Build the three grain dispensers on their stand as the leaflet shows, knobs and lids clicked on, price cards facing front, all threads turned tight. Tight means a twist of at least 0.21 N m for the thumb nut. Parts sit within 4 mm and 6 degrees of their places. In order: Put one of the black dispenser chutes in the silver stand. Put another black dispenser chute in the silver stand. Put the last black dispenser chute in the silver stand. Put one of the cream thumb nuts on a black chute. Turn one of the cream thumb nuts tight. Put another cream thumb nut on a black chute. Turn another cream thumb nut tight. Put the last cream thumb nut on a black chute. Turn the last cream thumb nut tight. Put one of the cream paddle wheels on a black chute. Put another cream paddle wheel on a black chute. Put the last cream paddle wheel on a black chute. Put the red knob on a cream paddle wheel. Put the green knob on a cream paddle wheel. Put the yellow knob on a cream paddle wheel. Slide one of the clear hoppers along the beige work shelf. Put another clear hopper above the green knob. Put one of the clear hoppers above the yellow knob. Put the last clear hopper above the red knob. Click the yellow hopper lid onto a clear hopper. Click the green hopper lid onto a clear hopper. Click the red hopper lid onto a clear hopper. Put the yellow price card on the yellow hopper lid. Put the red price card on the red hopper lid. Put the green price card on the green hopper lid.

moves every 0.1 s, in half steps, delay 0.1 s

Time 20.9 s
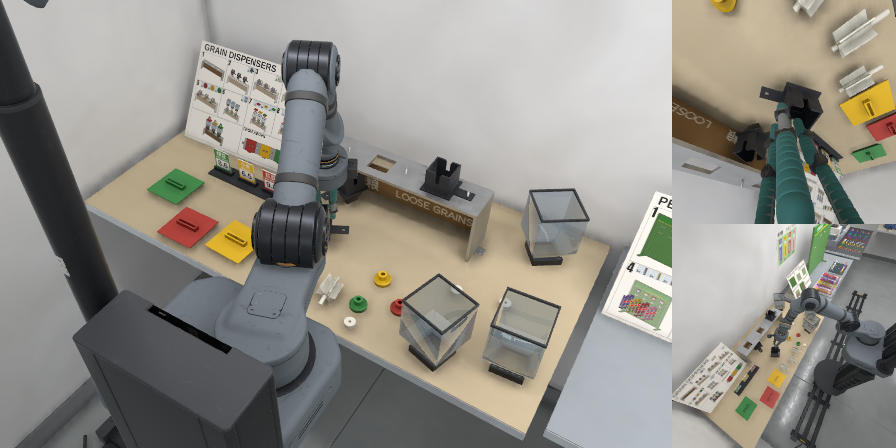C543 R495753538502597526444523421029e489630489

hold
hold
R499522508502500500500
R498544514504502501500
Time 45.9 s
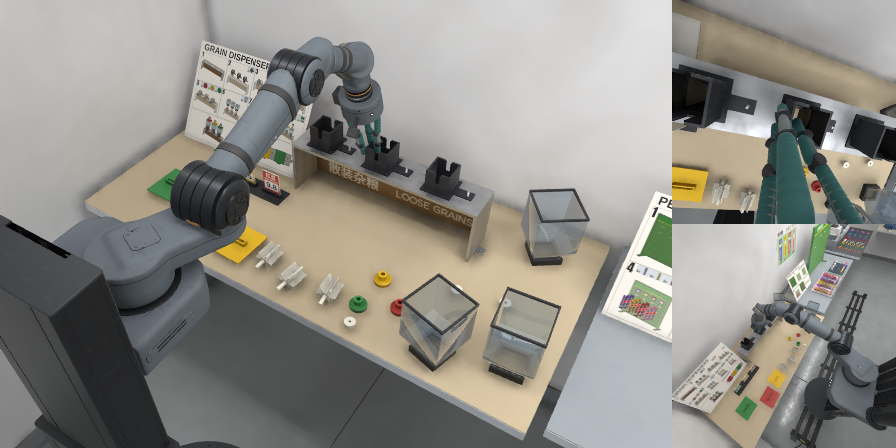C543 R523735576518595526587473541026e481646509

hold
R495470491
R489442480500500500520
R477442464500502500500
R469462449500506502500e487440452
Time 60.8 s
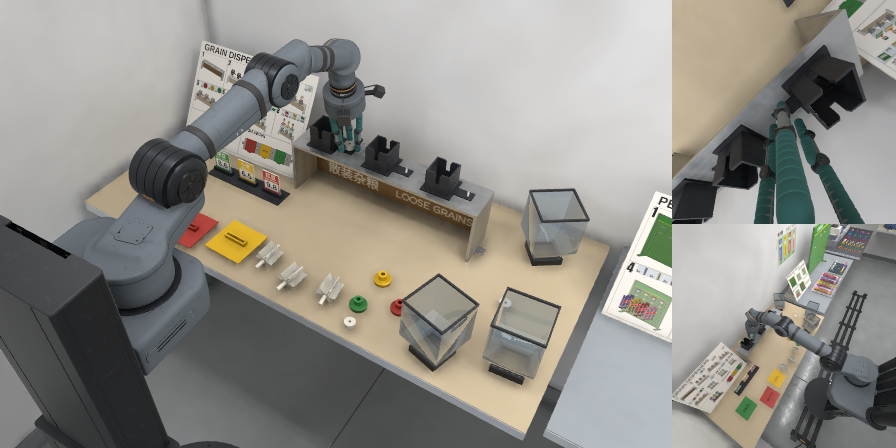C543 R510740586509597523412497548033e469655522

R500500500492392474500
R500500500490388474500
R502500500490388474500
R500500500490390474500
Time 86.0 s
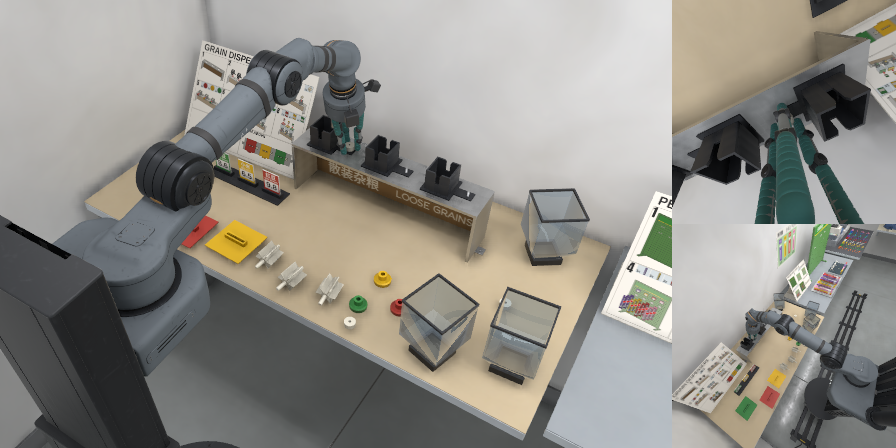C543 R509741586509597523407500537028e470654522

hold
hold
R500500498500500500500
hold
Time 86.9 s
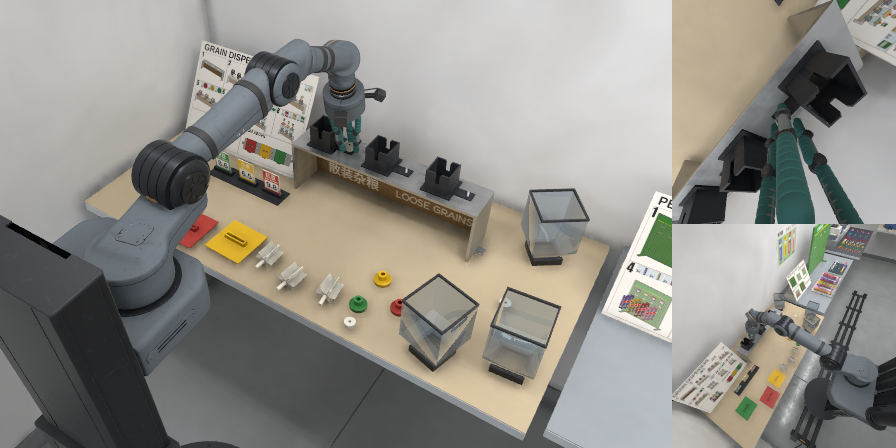C543 R510741586510597524422493562027e469654522

R500500500
hold
R500500500499478496500
R500500500494436485500
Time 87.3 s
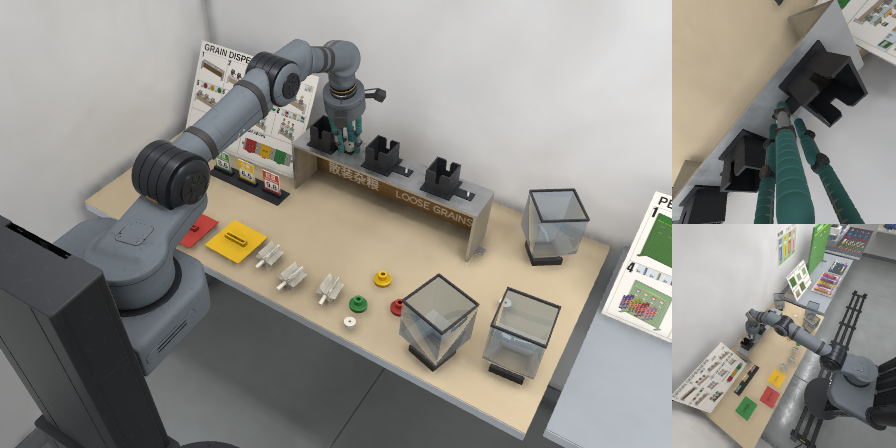C543 R510741586510597523422493562033e469654522

R500500500491410478500
R500500502491402476500
R500500500491400476500
R500498500491400476500
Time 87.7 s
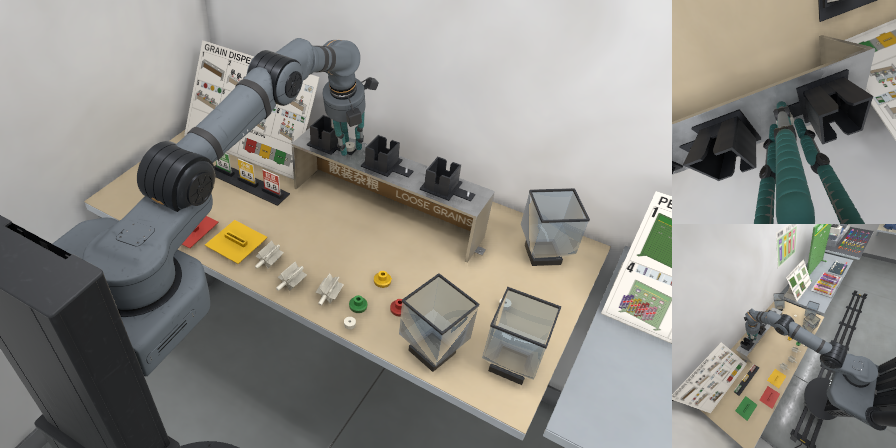C543 R510741586510597523401508508033e470653522

R500498500491400476500
R500500500491400476500
R500502500491400478500
R500500500489400478500
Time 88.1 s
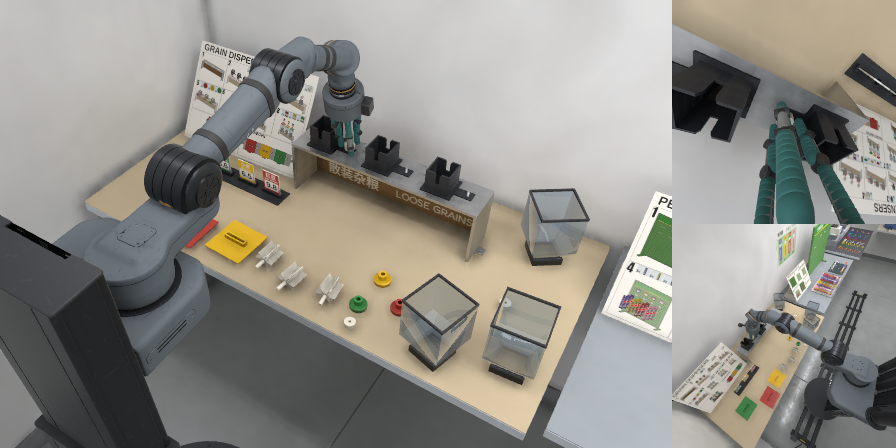C543 R510741586510597523426523437033e472652521

R502500500491400476500
R500500500491400476500
R500500498491402476500
R500500500491400476500
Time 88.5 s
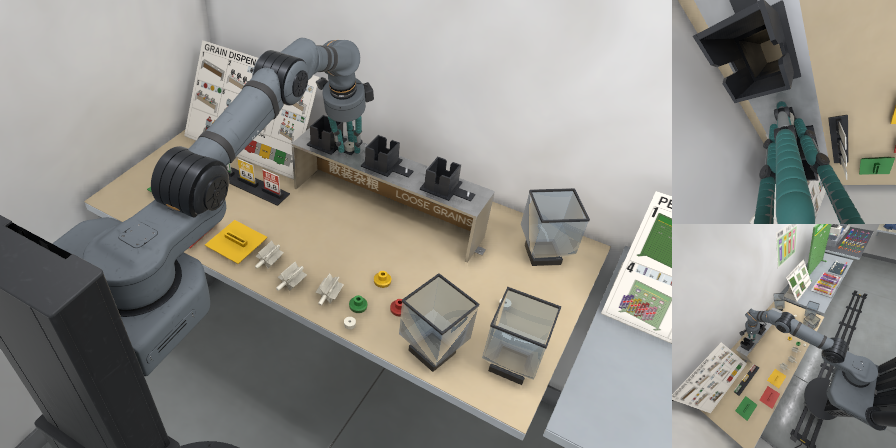C543 R510741586510597523495524403033e473653520

R500500500492422483467
R500500500495464493500
hold
hold
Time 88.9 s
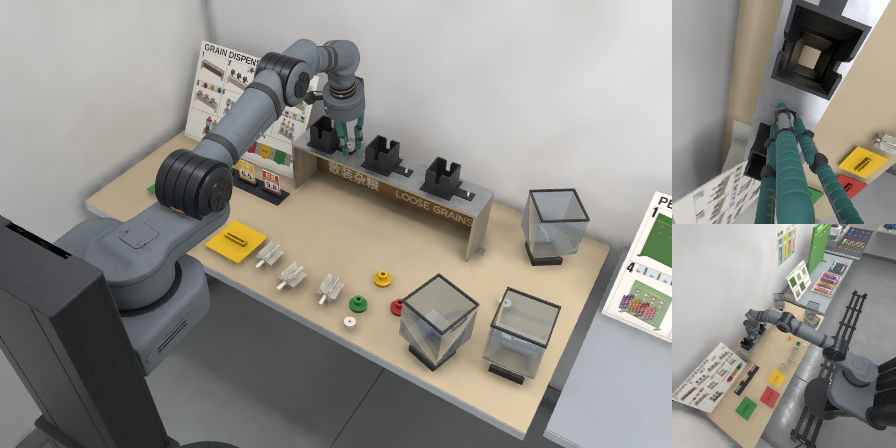C543 R510741586510597523549515414028e474654520

hold
hold
R500500500503524505500
R500500500508564515500
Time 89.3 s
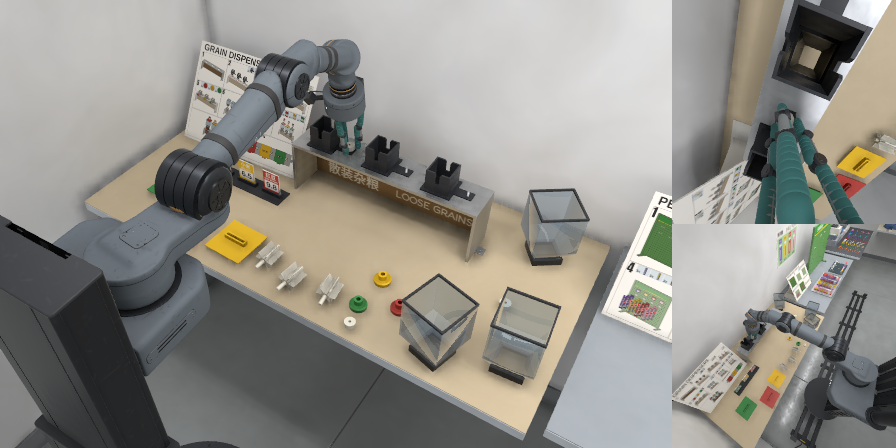C543 R510741586510597523547516413027e474653520

R500500500509594522500
R500500502511602524500
R502498502511602524500
R502500500511602524500e502498498
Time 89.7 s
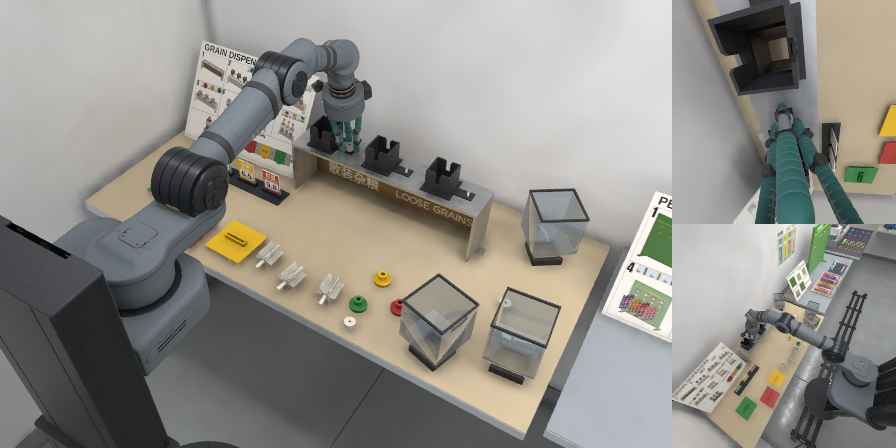C543 R509741586510597523489524403027e473653521

R502500500512604526500
R500500500512606526500
R498500500512608526500
R499500504511604524500
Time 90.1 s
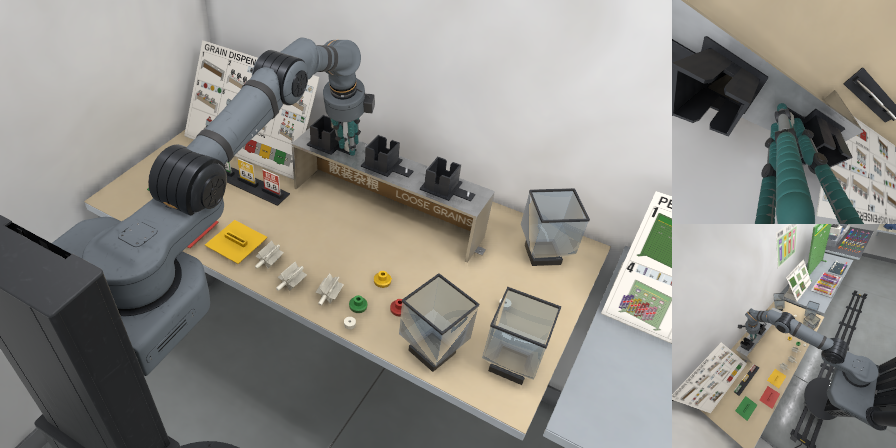C543 R510741585509597523423521440027e473653521

R502500502509604524500
R500500500509604524500
R500500502510580518500
R500498502507542509500
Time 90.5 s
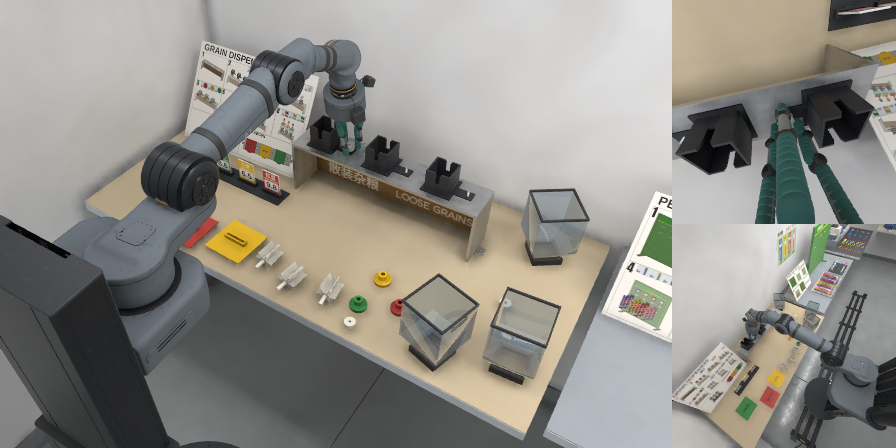C543 R510741586509597522401507512027e471653522

R502498502503514505500
R502498502502504502500
hold
hold
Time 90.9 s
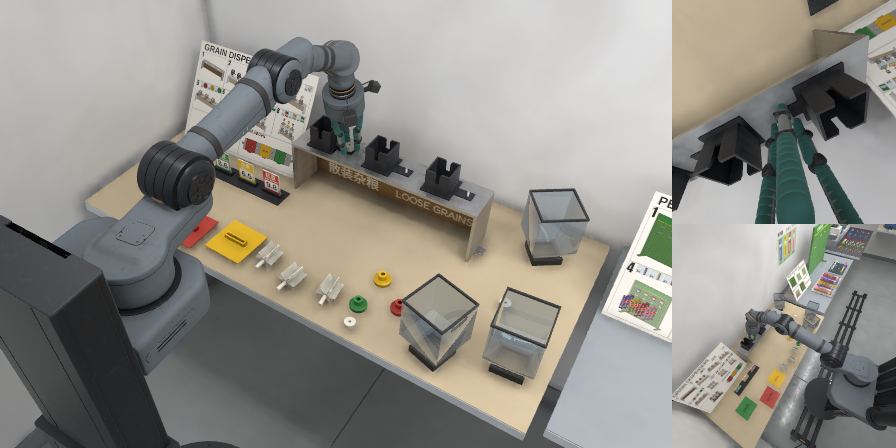C543 R509741586510597523405502530026e470653522

R502498502505538509500
R502498502508570517500
R502500500506552513500
hold
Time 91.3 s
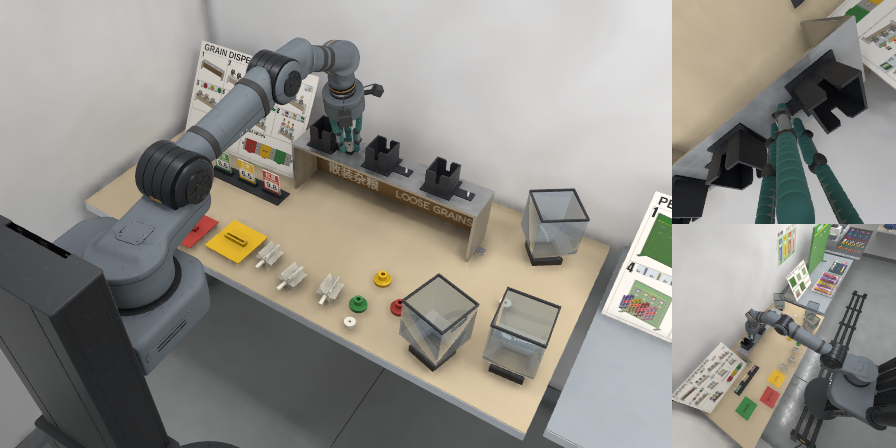C543 R510741586510597523416495554027e470654522

hold
R500500500500502500500
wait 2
R500500500500502500510
R500500500500502500507
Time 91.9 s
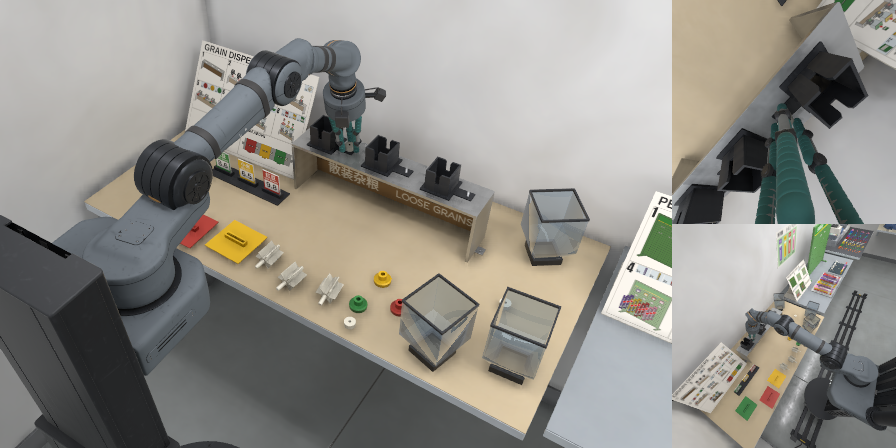C543 R510741586509597523420493560026e470654522

hold
hold
hold
hold
R497472493
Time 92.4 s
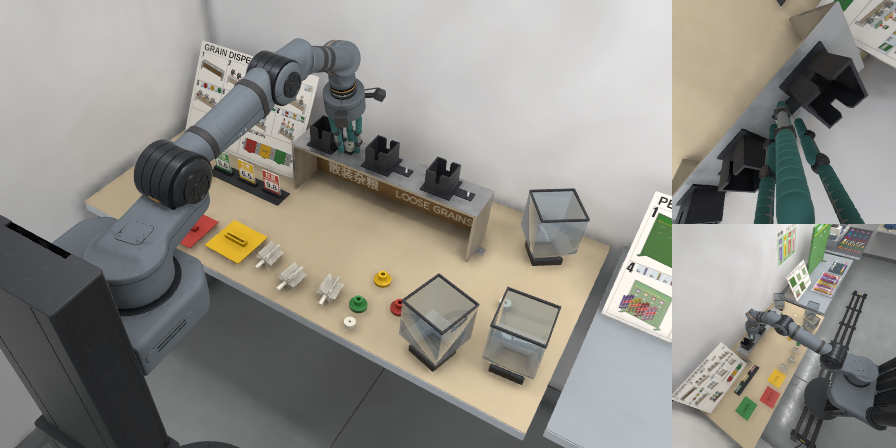C543 R510741586509597523421493561033e470654522

R494446485
R488448472500498500500
R484472457497498504512
R479502438493494507500
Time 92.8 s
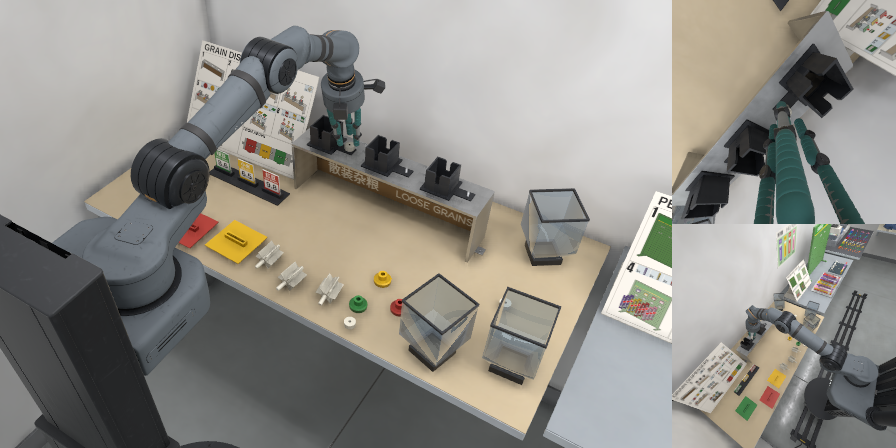C543 R508732583510597524420493560033e467644520

R476528420488490510500
R470544404486488514500
R467548398485486516500
R466548400485486516500
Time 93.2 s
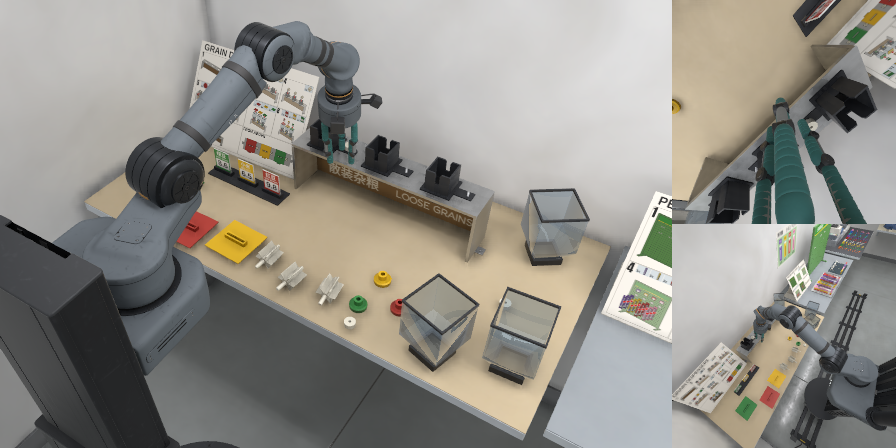C543 R502738563500599517417491555045e468635513

R466548400484488514500
R470546404484488512500
R472538419486488512500
R485522453
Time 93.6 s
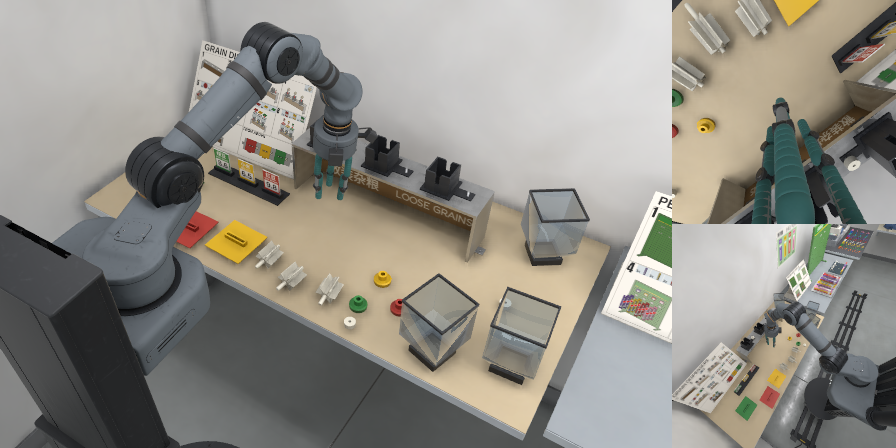C543 R496748544490599507413488548045e471634510

R494508483
hold
hold
B500499500
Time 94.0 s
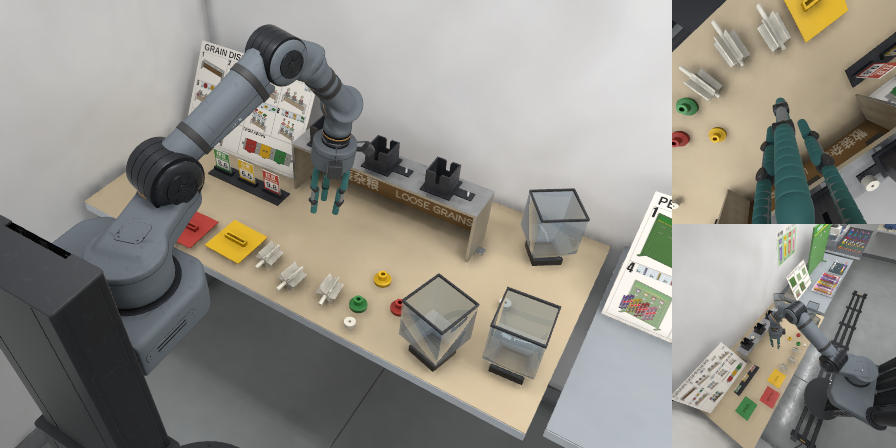C543 R494751538487599503412487546045e473634509

R502500500 B499491500
B499477500
B500462501
B499451501
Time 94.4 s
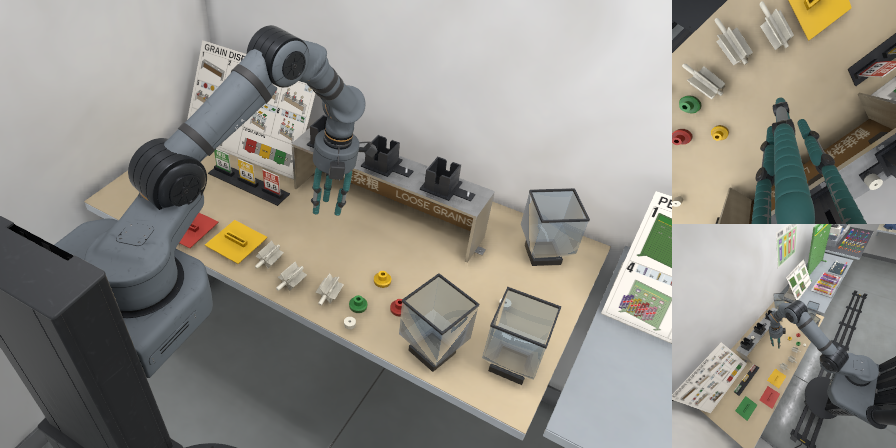C543 R496750536487599503412487546045e476635506

B498446500
B498448500
B498455501
B499467501
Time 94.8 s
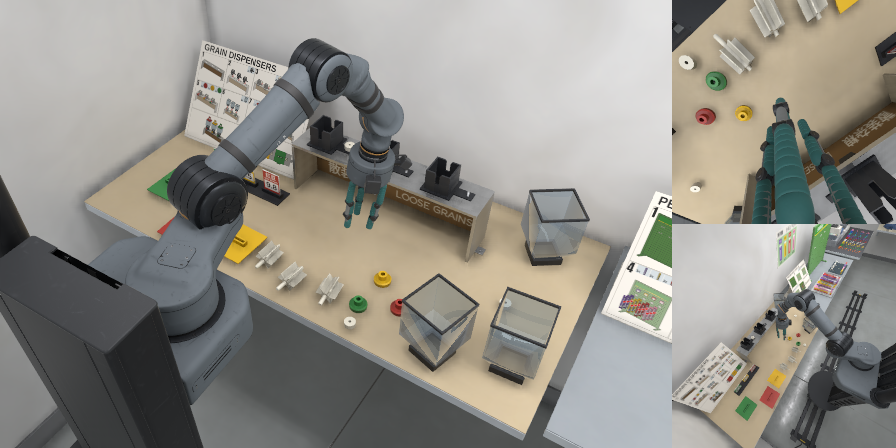C543 R516750523487599503412487546045e495635494

B500484500
hold
hold
hold
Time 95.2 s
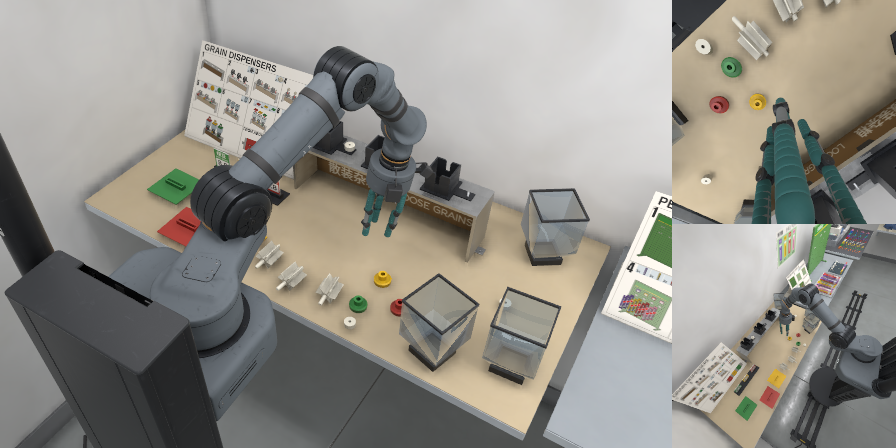C543 R524751518486599503412486546045e503635489

hold
hold
hold
hold
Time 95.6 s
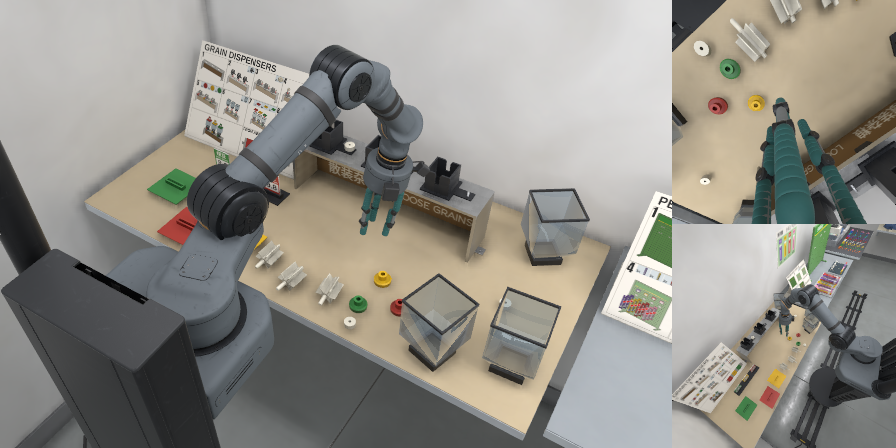C543 R523750519487599503412487546045e502634489

R490514470495496503500
R481530439491492507500
R476540418489490508500
R471542409486490510500
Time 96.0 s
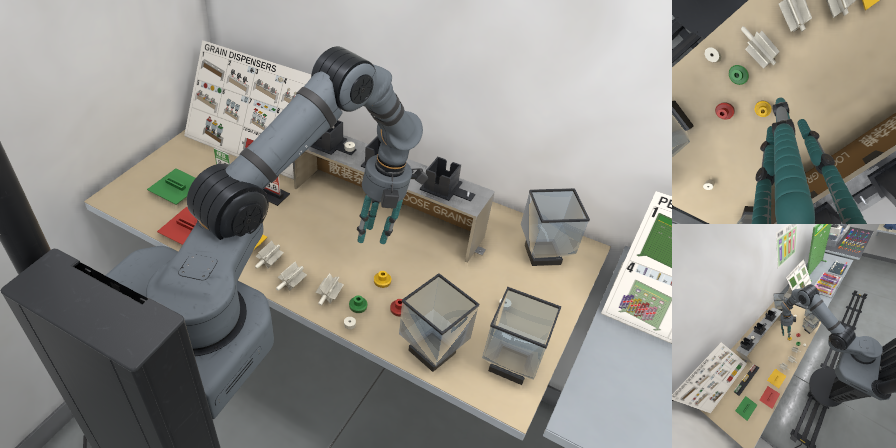C543 R521754512484599499411486544045e504635488

R470544404484488510500
R470546404484488510500
R471544407484488510500
R473542409485490508500
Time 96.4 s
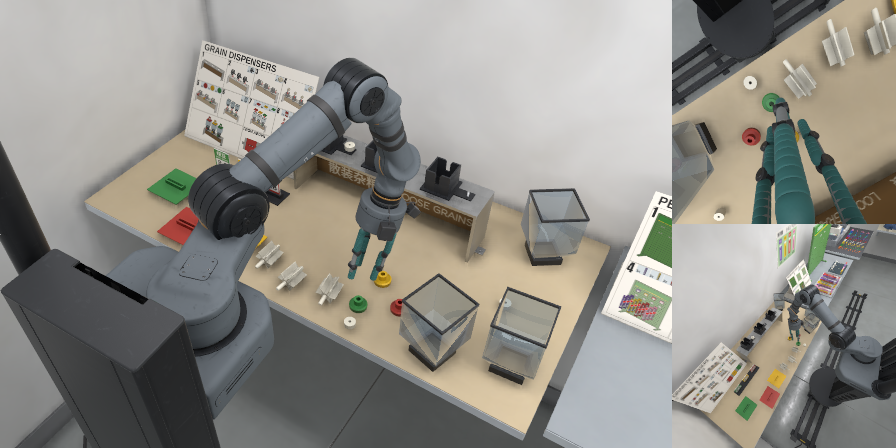C543 R514764492478597488409484538045e509640485

R479534424487490506500
R482526443489492504500
R491514468
R496504489496498499500
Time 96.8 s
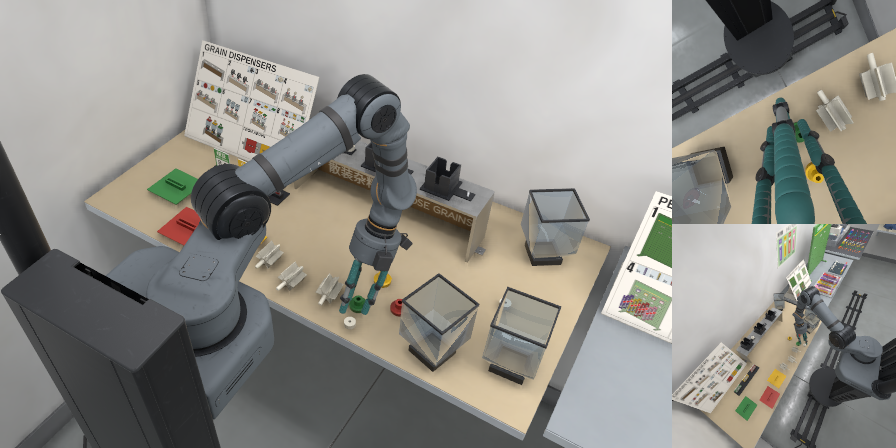C543 R509772475473594477407482533045e514646483

hold
R500500502
hold
hold
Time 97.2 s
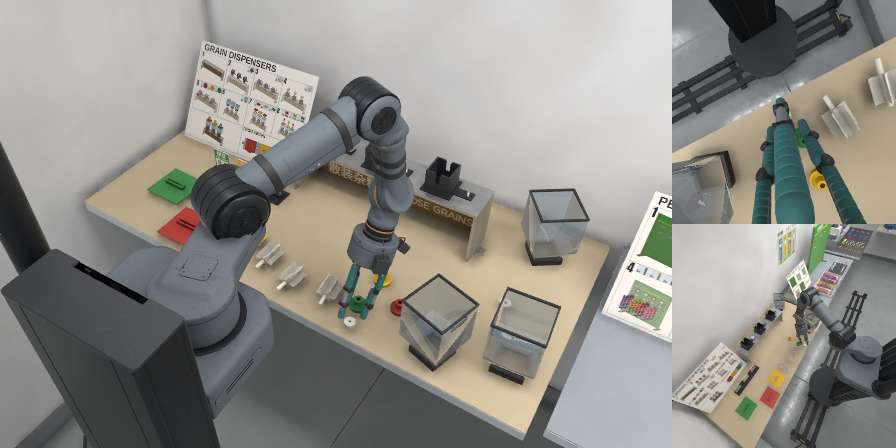C543 R509772474474593476407482532045e514646483

R498510498500516500500
R495520495500532500500
R495524493500532500500
R493526493502524500500
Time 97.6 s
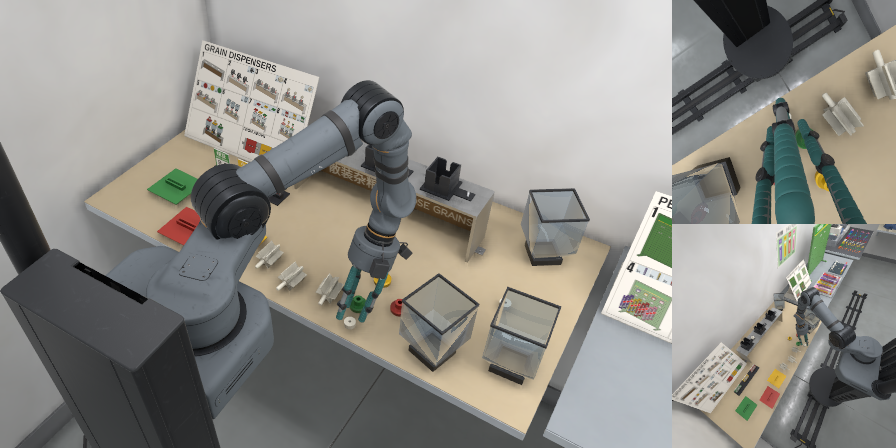C543 R508774473471593479411482543045e516648482

R489530494502514500500
R489532494
R494520497
hold
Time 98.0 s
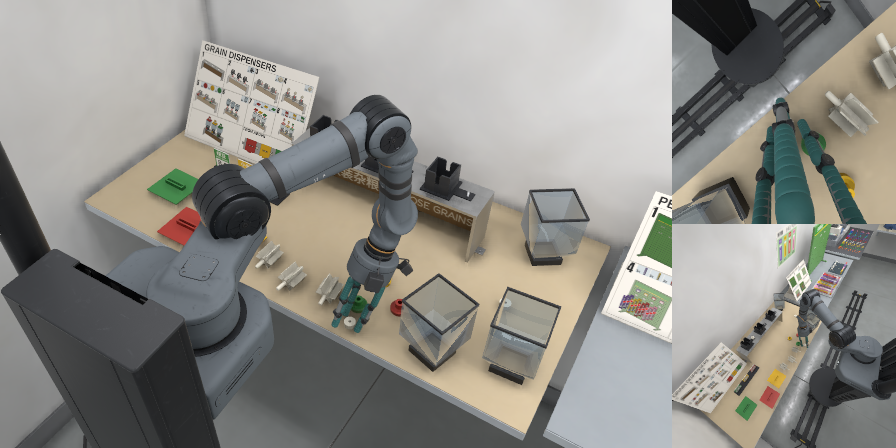C543 R506781472468593483417482553045e518654479

hold
R500500500500500500460
R500500500500500500460
R500500500500500500460
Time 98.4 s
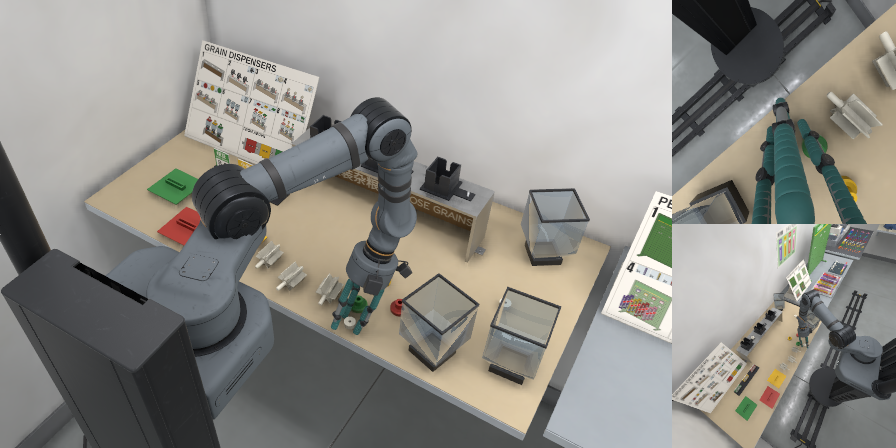C543 R506782472469593483417482553045e519655479

R500500500500500500460
hold
hold
hold
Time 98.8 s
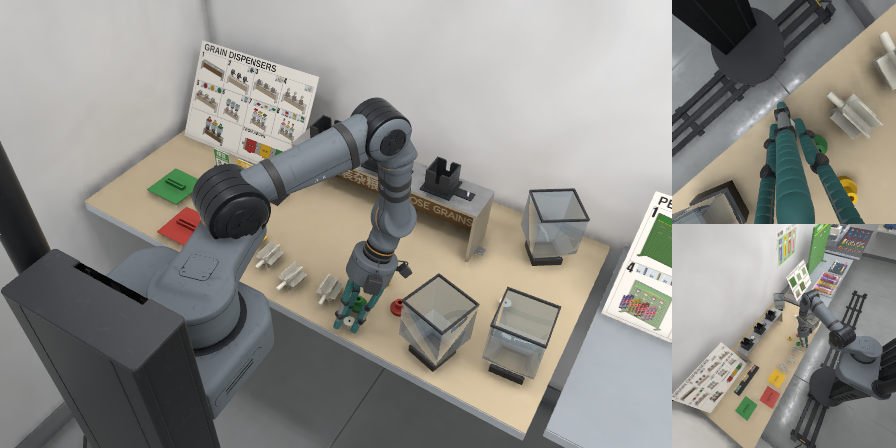C543 R506782472469593483417482553031e519655479

hold
hold
hold
R502474502500494500500
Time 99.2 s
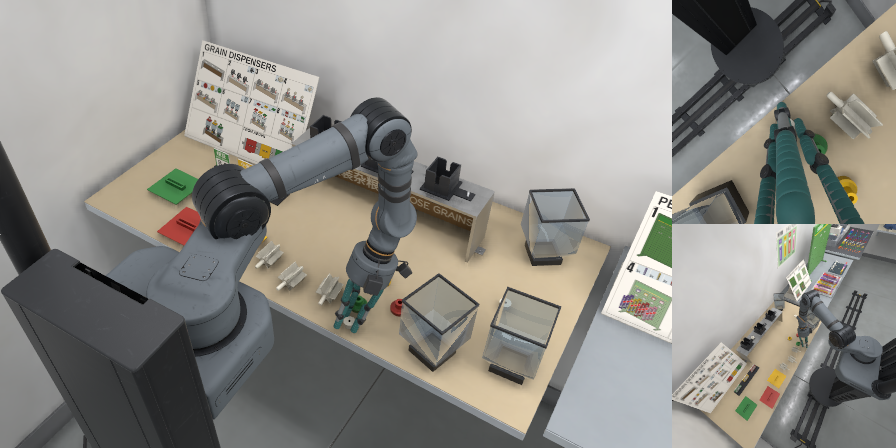C543 R506782472469593483417482553031e519655479

R503448507500484500500
R506444517500466500500
R510454528500448502500
R516462539498436502500
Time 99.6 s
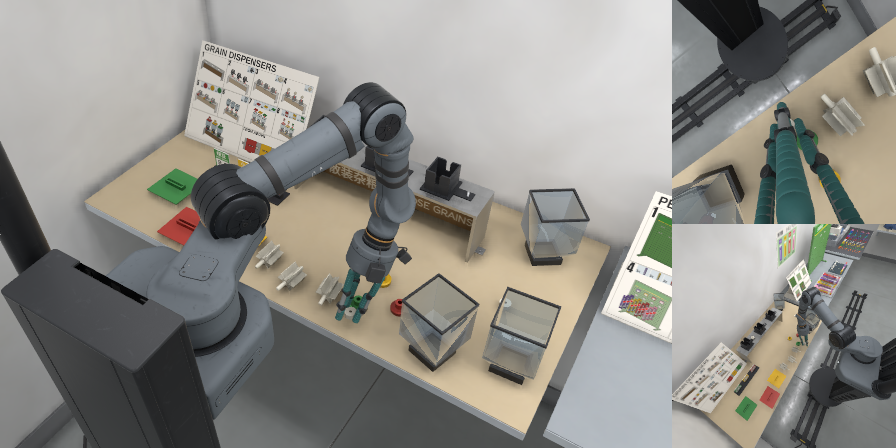C543 R507773474472594480411482541031e515647482

R522468546498432502500
R521470548500432502500
R521472550502432500500
R523472552502432500500
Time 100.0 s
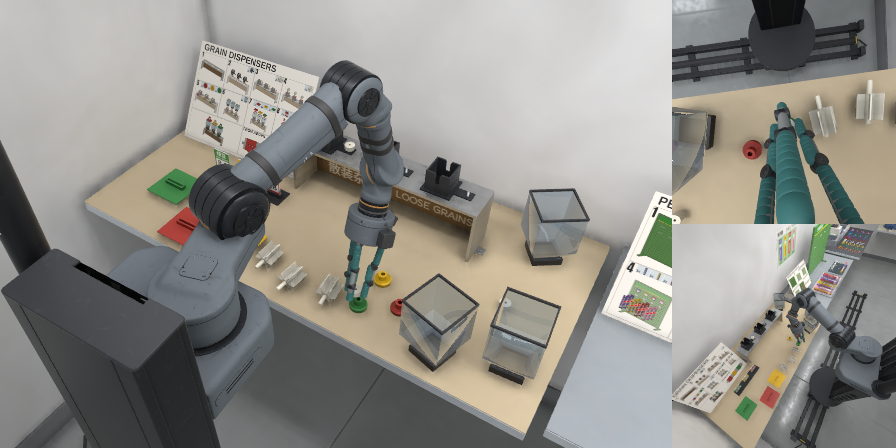C543 R511765483484593468402481493031e505642492

R524474554500430500500
R525476552498432500500
R522474554500432502500
R522474554500432502500
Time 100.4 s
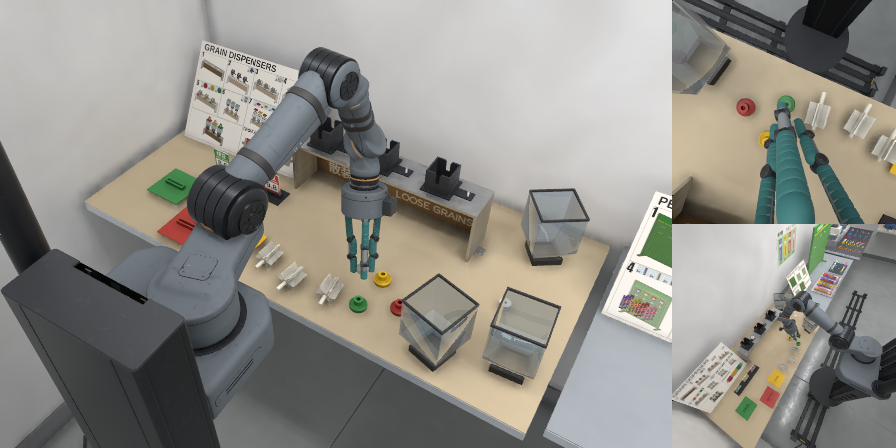C543 R516759495502593464419480445031e496639498

R522474554500432500500
R524474556500432500500
R522474556500432500500
R522474556500430500500
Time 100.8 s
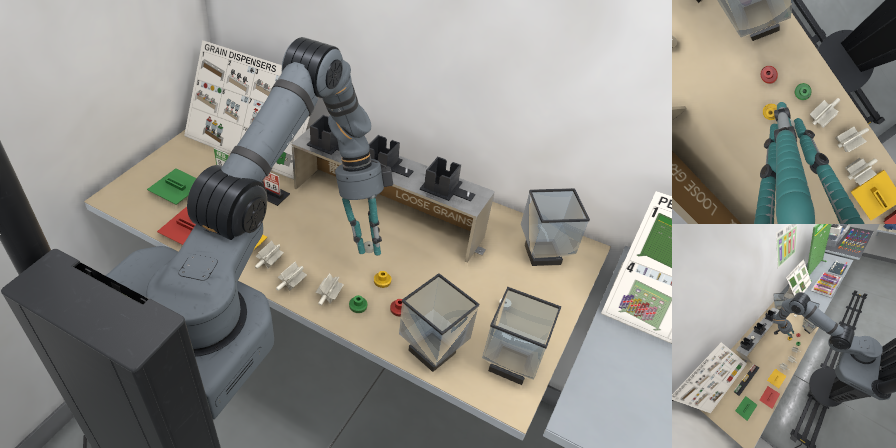C543 R521753507519593469458479412031e489636501

R522474556500432502500
R522474556500432502500
R524474556500432500500
R522474556500432500500
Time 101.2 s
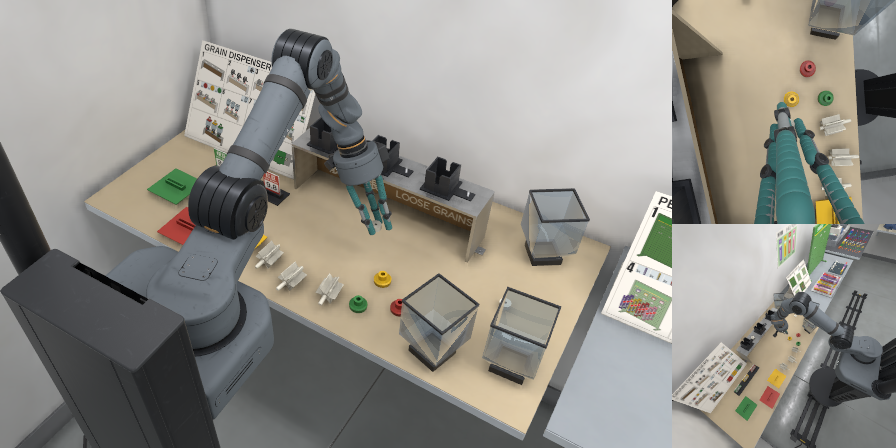C543 R526748519532593482509479403031e485632501

R520474558500432500500
R520474558500432500500
R520476556500434500500
R522478558500432500500
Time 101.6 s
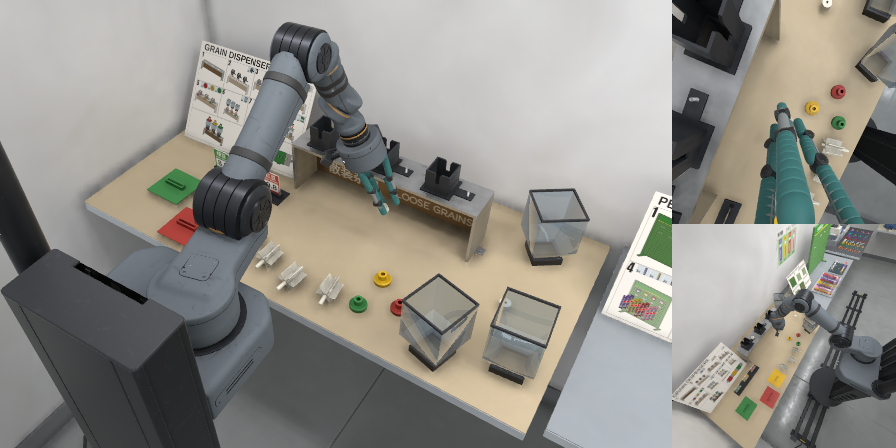C543 R530742532537593500556478420030e485628499

R524480558500432502500
R523480560500430502500
R524482558500430500500
R526486558502430500500
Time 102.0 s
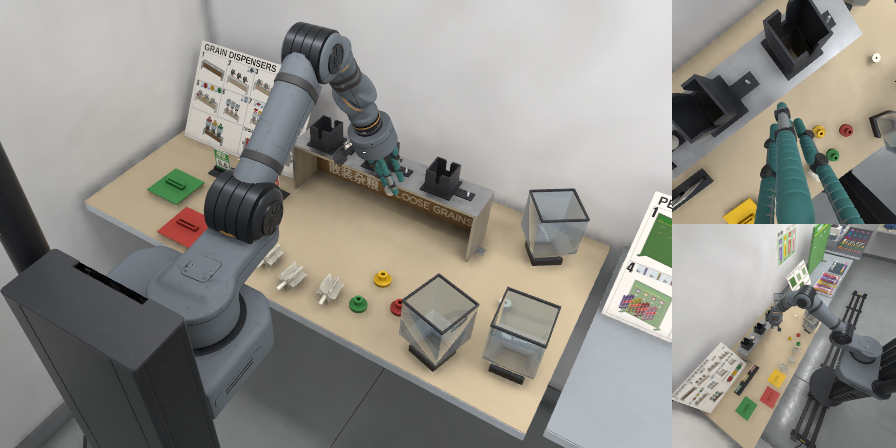C543 R535737545532593517588477459030e491627495

R526488558502432502500
R528490557502432502500
R526494554502434502500
R519496547504442503500
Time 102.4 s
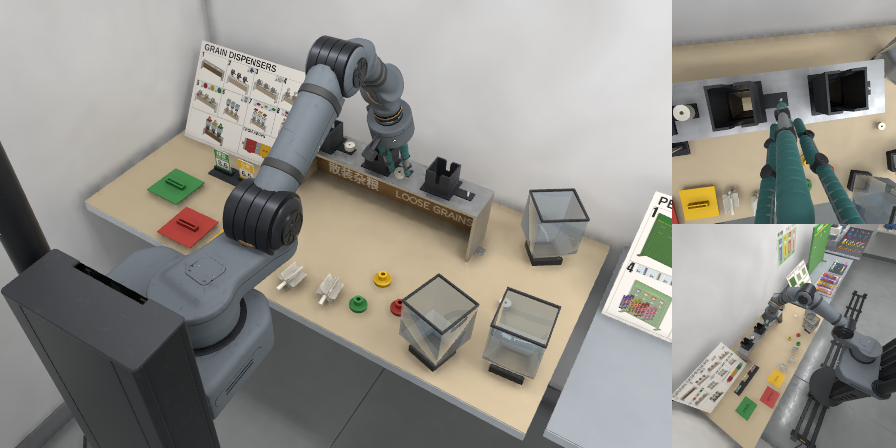C543 R541734557521593530597476508030e502632492

R514498539504452503500
R509500524504474501500
R503500509502492500500
hold
